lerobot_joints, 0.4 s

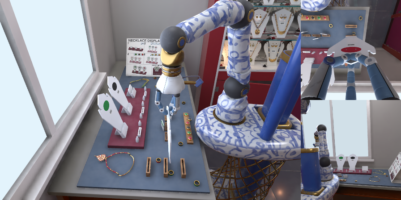R joints -27 10 15 92 -3 78 -19, 381 266 1189, 0 0 -100, 49 87 0, 1, tips 0 -8 146, 6 2 146, -9 6 147. Torso joints 585. Base. Camera 412 827 1602, 5 -83 -55, -100 -6 -1
{"j1.pos": -26.5, "j2.pos": 10.1, "j3.pos": 15.1, "j4.pos": 92.0, "j5.pos": -2.6, "j6.pos": 78.5, "j7.pos": -18.6, "grip.pos": 1, "thumb_x.pos": 0.0, "thumb_y.pos": -8.0, "thumb_z.pos": 145.5, "index_x.pos": 6.3, "index_y.pos": 2.0, "index_z.pos": 145.6, "middle_x.pos": -9.0, "middle_y.pos": 5.7, "middle_z.pos": 146.7, "t1.pos": 585.3, "forward.pos": 0.0, "left.pos": 0.0, "turn_left.pos": 0.0}

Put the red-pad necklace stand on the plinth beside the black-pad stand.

{"j1.pos": -26.4, "j2.pos": 10.0, "j3.pos": 15.0, "j4.pos": 92.1, "j5.pos": -2.5, "j6.pos": 78.4, "j7.pos": -18.8, "grip.pos": 0, "thumb_x.pos": 0.0, "thumb_y.pos": 1.9, "thumb_z.pos": 139.8, "index_x.pos": -6.9, "index_y.pos": -3.9, "index_z.pos": 136.8, "middle_x.pos": 7.6, "middle_y.pos": -4.3, "middle_z.pos": 136.1, "t1.pos": 585.4, "forward.pos": -6.2, "left.pos": -39.8, "turn_left.pos": 0.0}
